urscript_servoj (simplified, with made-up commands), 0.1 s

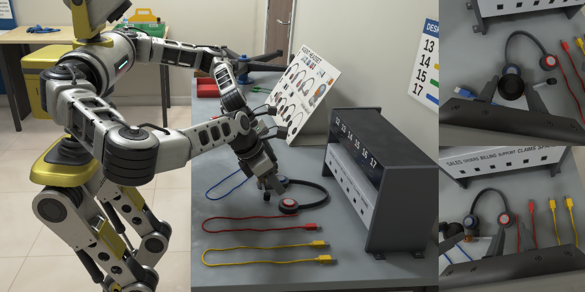R joints 82 50 -94 109 -126 59 54, 530 -172 94, 55 15 -82, 26 -96 0, 30. L joints 77 22 -95 98 -134 64 65, 519 -4 63, 53 -22 -82, -37 -93 1, 55. Torso joints 387. Base. Camera 434 -986 616, -5 89 -46, 100 7 1
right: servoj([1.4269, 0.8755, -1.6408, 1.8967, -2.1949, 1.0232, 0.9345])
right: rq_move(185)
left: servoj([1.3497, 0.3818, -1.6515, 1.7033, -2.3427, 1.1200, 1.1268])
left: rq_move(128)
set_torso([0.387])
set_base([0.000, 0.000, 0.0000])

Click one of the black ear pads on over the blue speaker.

left: servoj([1.3496, 0.3750, -1.6498, 1.6858, -2.3377, 1.1137, 1.1178])
left: rq_move(151)
set_base([0.000, 0.000, 0.0001])
